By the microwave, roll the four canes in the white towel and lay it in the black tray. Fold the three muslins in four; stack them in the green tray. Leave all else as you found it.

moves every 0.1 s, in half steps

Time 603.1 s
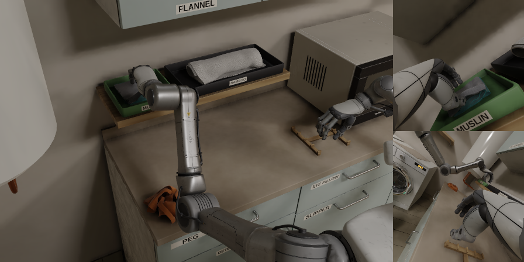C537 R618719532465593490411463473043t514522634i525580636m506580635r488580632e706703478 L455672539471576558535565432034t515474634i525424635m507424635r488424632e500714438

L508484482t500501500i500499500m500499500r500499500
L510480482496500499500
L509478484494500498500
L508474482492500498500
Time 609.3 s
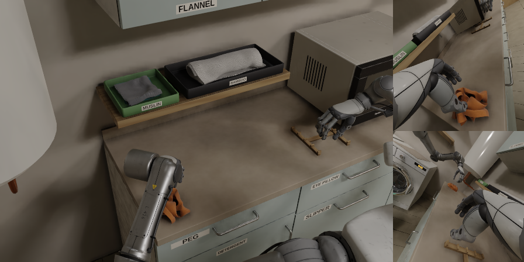C537 R618719532465593490411463473043t514522634i525580636m506580635r488580632e705704478 L481720470504599510461511409056t513486634i525415635m506413635r489413632e462709364

L502518488493534502500i500505500m500505500r500505500
L504518489495534503500t501496500i500505500m500505500r500505500
L503518490495534503500t501496500i500505500m500505500r500505500
L503516490494532504500t501496500i500504500m500505500r500505500
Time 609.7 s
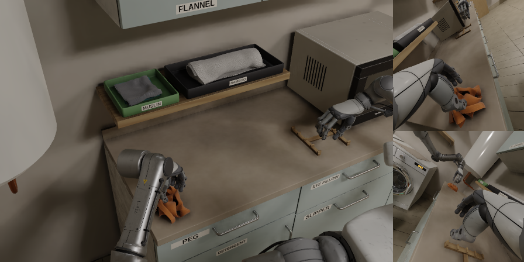C537 R618719531465593490411463473043t514522634i525580636m506580635r488580632e705704478 L481725468504600504436506423043t514480634i525422635m506420635r489420632e462708366

L502516492496528505500t501496500i500504500m500505500r500505500
L504518493497522503500t501496500i500503500m500505500r500504500
L504522495497516501500t501496500
L501530496t501496500i500501500
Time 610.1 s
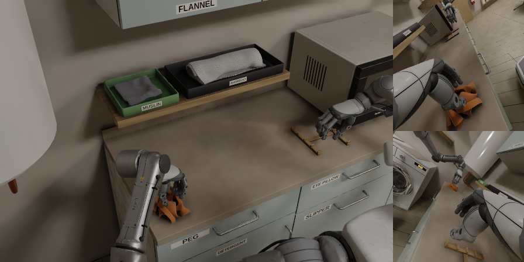C537 R618719532465593490411463473043t514522634i525580636m506580635r488580632e705704478 L481730467502600502426503433034t514476634i525425635m506425635r489425632e462708369

L501538498t500495499i500503499m500502499
L501544498t501488498i499508499m500504499
L503546497t500499500i500500501m501500500
L503536497t500496500i500501500m500501500r500504500
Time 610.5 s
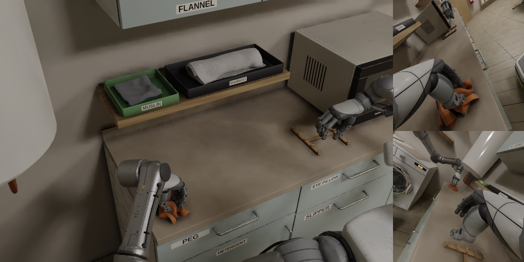C537 R618719531465593490411463473043t514522634i525580636m506580635r488580632e705704478 L481739467503600502426503433024t515469633i524429635m507428635r489425632e463712368

L503526499t499505502i501496501m500498501r500501500
L501512498t499503501
hold
Lt500502500
L503498499t500497500i500503500m500502500r500503500
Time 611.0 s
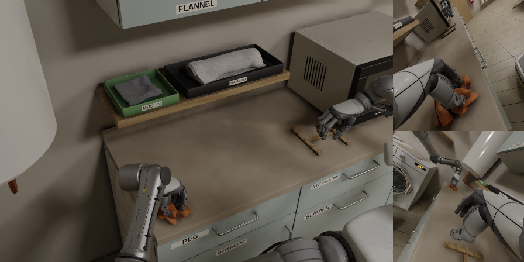C537 R618719531465593490411463473043t514522634i525580636m506580635r488580632e705704478 L481742467503600502426503433029t515472634i525427636m506426636r489426632e464714367

Lt501494500i500506500m500505500r500506500
Li500506500m500506500
Lt501495500i500506500m500506500r500506500
Lt501495500i500506500m500506500r500506500
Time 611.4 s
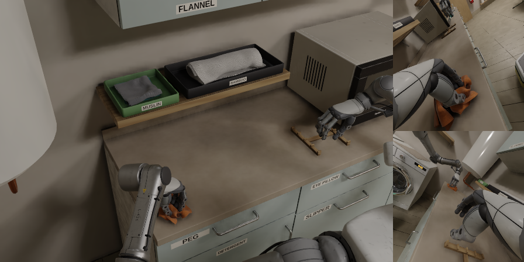C537 R618719532465593490411463473043t514522634i525580636m506580635r488580632e705704478 L481742467502600502426503433019t516467634i525432636m506431636r489431632e464714367

Lt501495500i500507500m500506500r500506500
Lt501495500i500507500m500506500r500506499
Lt501494499i499508499m500506499r500506499
Lt501493499i499509499m500506499r500506500
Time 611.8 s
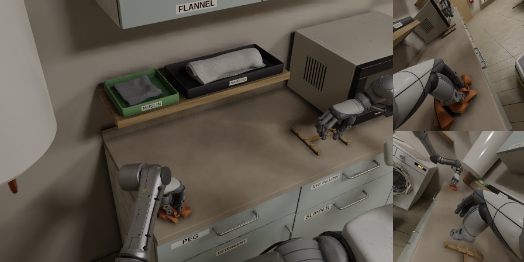C537 R618719531465593490411463473043t514522634i525580636m506580635r488580632e705704478 L481742467502600502426503433010t516464635i526438637m506439636r489439631e464714367

Lt501497499i499509498m500506499
Li499504498m500505500r500505500
Lm500506500r500506500
Lm500505500
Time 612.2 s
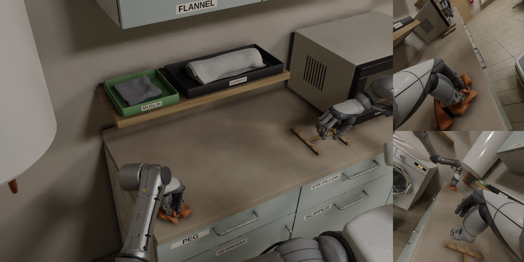C537 R618719532465593490411463473043t514522634i525580636m506580635r488580632e705704478 L481742467502600502426503433008t516466635i525441636m506444636r489446632e464714367

Lt501489497i499506498m500502498
Lt503473491i497515495m500506496
Lt505461482i495522490m499509494
Lt505462480i495521489m499511494
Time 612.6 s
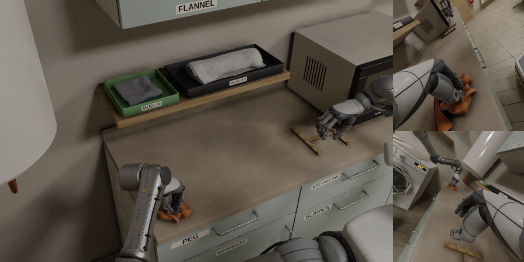C537 R618719532465593490411463473043t514522634i525580636m506580635r488580632e705704478 L481742467502600502426503433000t517459634i525445635m507446635r489449632e464714367

Lt505463480
Lt505464481i494520490
Lt505464481
Lt505464481i494522489m498512494
Lt505464481
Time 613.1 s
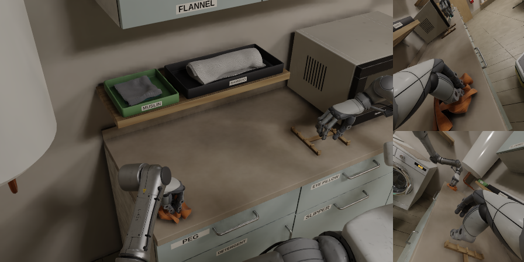C537 R618719531465593490411463473043t514522634i525580636m506580635r488580632e705704478 L481742467502600502426503433000t517457633i525445635m506446635r489449632e464714367

Lt505464481
Lt505464481
Lt505464481
Lt505464481
Lt505464481
Lt505465480
L503498499t505465480i494524488
Lt505465480
Lt505464480
Lt505464480
Lt505464480
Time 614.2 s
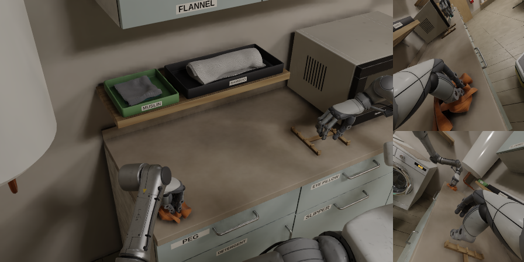C537 R618719532465593490411463473043t514522634i525580636m506580635r488580632e705704478 L481742467502600502426503433000t518456633i525444636m503448634r489451631e464714367

L502494501t505464480
L502488501t505464480
L504478501503498499500t505464480
L506466502503496499500t505464480
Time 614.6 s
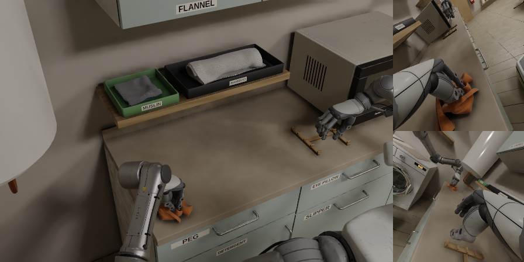C537 R618719532465593490411463473043t514522634i525580636m506580635r488580632e705704478 L482739468503600503426504432000t518456633i525444636m503448634r489451631e464713368

L505456504501494498500t505464480
L505452504501492498500t505464480
L508448507503492499500t505464480
L512444510503488497500t505464480
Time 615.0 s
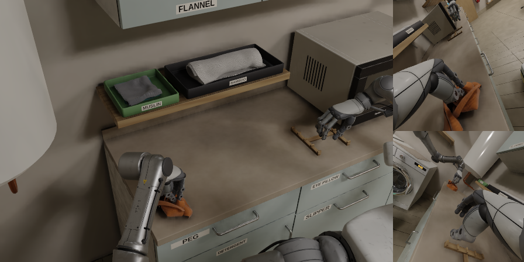C537 R618719531465593490411463473043t514522634i525580636m506580635r488580632e705704478 L483729469504600504430505429000t518456633i525444636m503448634r489451631e462709369

L513436513503484497500t505464480
L516428516505480497500t505464480
L520426517506480496500t505464480
L520430517506478496500t505465480
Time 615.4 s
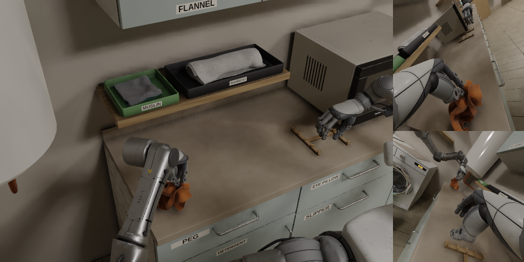C537 R618719531465593490411463473043t514522634i525580636m506580635r488580632e705704478 L486715473506600507441509420000t518456633i525444636m503448634r489451631e461705371

L517440514505482497500t505465480
L512456508503486497500t505465480
L507474504503492499500t504465480
L504488501t504465481
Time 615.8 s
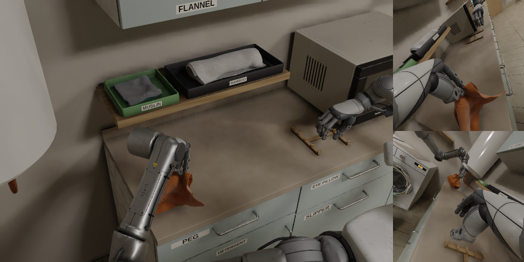C537 R618719532465593490411463473043t514522634i525580636m506580635r488580632e705704478 L488707475506599510449512415000t518456633i525444636m503448634r489451631e460701373

Lt504465481
Lt504465481
Lt504465481
Lt504465481
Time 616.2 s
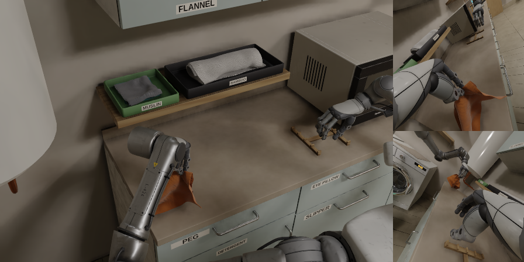C537 R618719532465593490411463473043t514522634i525580636m506580635r488580632e705704478 L488707475506599510449512415000t518456633i525444636m503448634r489451631e460701373

Lt504465481
Lt504465481
Lt504465481
Lt504465481
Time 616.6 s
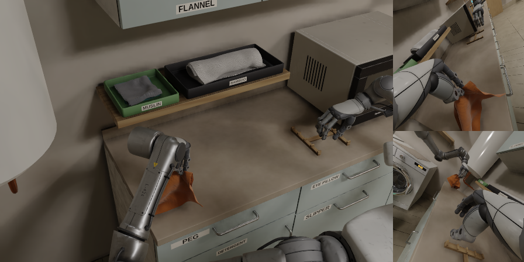C537 R618719532465593490411463473043t514522634i525580636m506580635r488580632e705704478 L488707475506599510449512415000t518456633i525444636m503448634r489451631e460701373

Lt504465481
Lt504465481
Lt504465481
Lt504465481
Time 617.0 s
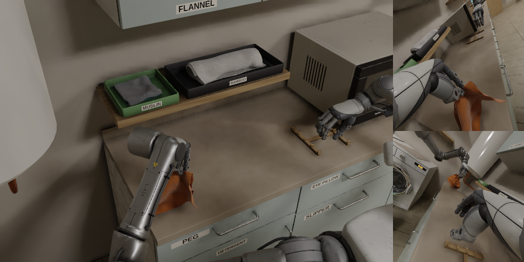C537 R618719532465593490411463473043t514522634i525580636m506580635r488580632e705704478 L488707475506599510449512415000t518456633i525444636m503448634r489451631e460701373

Lt504465481
Lt504465481
Lt504465481
Lt504465481
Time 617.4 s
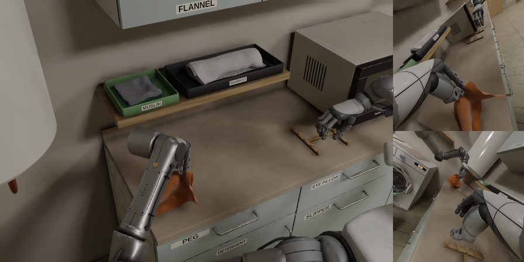C537 R618719532465593490411463473043t514522634i525580636m506580635r488580632e705704478 L488707475506599510449512415000t518456633i525444636m503448634r489451631e460701373

Lt504465481
Lt504465481
Lt504465481
Lt504465481
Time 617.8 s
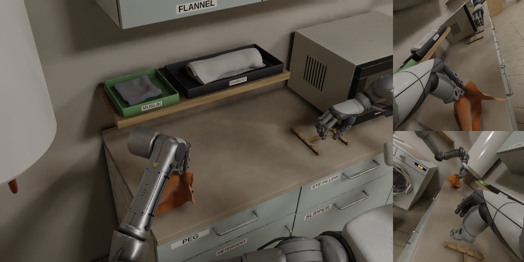C537 R618719532465593490411463473043t514522634i525580636m506580635r488580632e705704478 L488707475506599510449512415000t518456633i525444636m503448634r489451631e460701373

Lt504465481
Lt504465481
Lt504465481
Lt504465481
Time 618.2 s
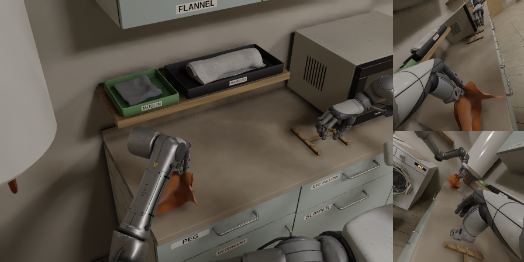C537 R618719532465593490411463473043t514522634i525580636m506580635r488580632e705704478 L488707475506599510449512415000t518456633i525444636m503448634r489451631e460701373

Lt504465481
Lt504465481
Lt504465481
Lt504465481
L503496499500498500500t504465481
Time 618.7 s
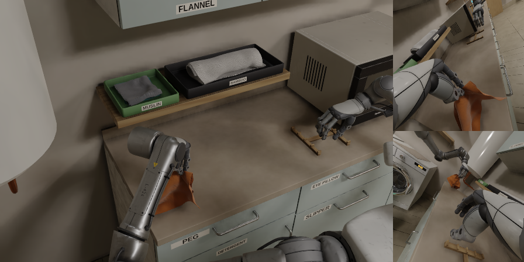C537 R618719532465593490411463473043t514522634i525580636m506580635r488580632e705704478 L488707475506599510449512415000t518456633i525444636m503448634r489451631e460701373

L508486502503496499500t504465481
L515474507503492499500t504465481e502500520
L523460514505484497500t504465481
L531448521505478497500t504465481
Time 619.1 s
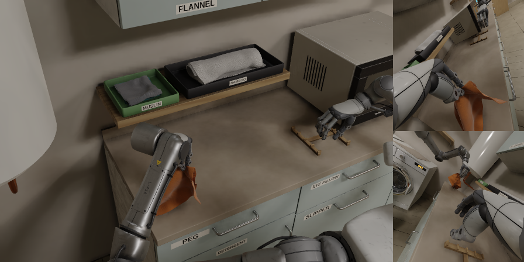C537 R618719531465593490411463473043t514522634i525580636m506580635r488580632e705704478 L490702477507599512454514412000t518455633i525444636m503448634r489451631e460700376

L538438527507474498500t504465481
L541436528507474498500t504465481
L541442528507474498500t504465481
L541450528507474498500t504465481
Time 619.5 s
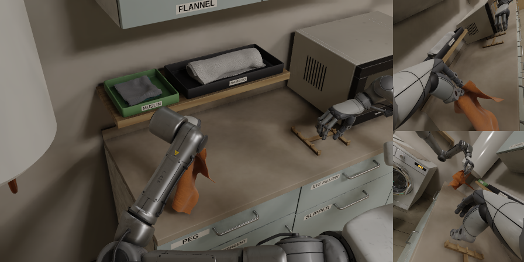C537 R618719532465593490411463473043t514522634i525580636m506580635r488580632e705704478 L498690483505598517472518406000t518455633i525444636m503448634r489451631e460695384

L541458528507476498500t504465481
L541466528507478498500t504465481
L543470529507478498500t504465481
L545472529505478497500t504465481
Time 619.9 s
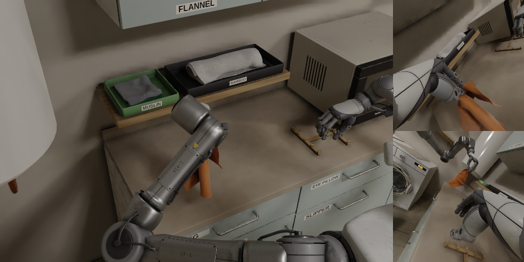C537 R618719532465593490411463473043t514522634i525580636m506580635r488580632e705704478 L506683490503597522488522403000t518455633i525444636m503448634r489451631e461692395

L547474532506478496500t504465481
L547476532506480496500t504465481
L547478532505480497500t504465481
L547480530503480497500t504465481
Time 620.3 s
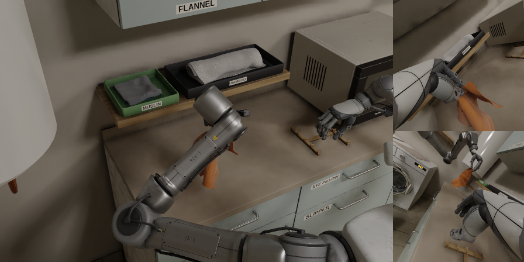C537 R618719532465593490411463473043t514522634i525580636m506580635r488580632e705704478 L515678498502597525504525403000t518455633i525444636m503448634r489451631e466689408

L546484527503482497500t504465481
L545486525505484497500t504465481
L545488523505484497500t504465481
L547490523504482499500t504465481m503510495
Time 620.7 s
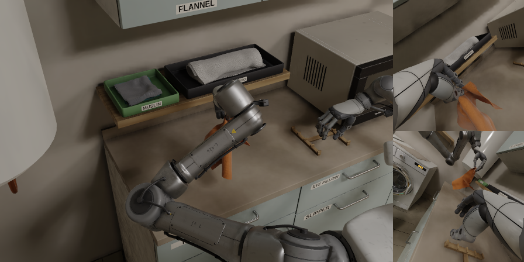C537 R618719532465593490411463473043t514522634i525580636m506580635r488580632e705704478 L525675504501596528517528405000t518455633i525444636m503448634r489451631e473688421

L549492524503482499500t504465481
L551492525503484499500t504465481
L549492524503484499500t504465481i493525488m499512494e535480547
L546494521504484499500t505465480e530464539
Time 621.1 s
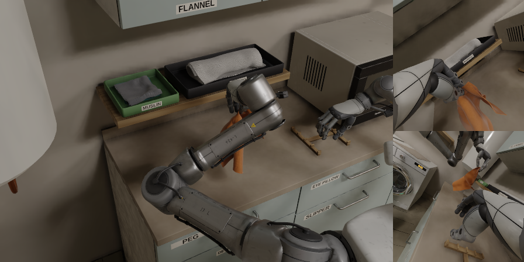C537 R618719532465593490411463473043t514522634i525580636m506580635r488580632e705703478 L533674509499596529527529408000t518455633i526444636m507447635r489449632e481685433

L541494517504486499500t505464480e519458527
L533494515503490499500t505464480e516460522
L524494512503494499500t505464480i492525488e510466514
L515496507503496499500t505464480e508482509
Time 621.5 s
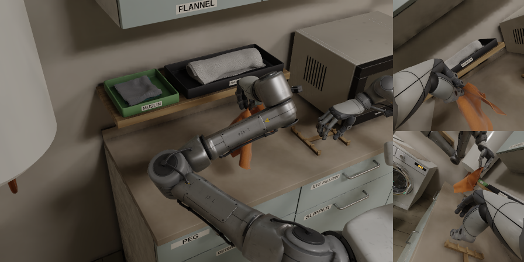C537 R618719532465593490411463473043t514522634i525580636m506580635r488580632e705704478 L542673514496595531536531412000t518455633i526445636m506448635r489449632e484676437

L506498500t505464480e503494503
Lt505463480m499512493e503500503
Lt505462480
Lt505462480
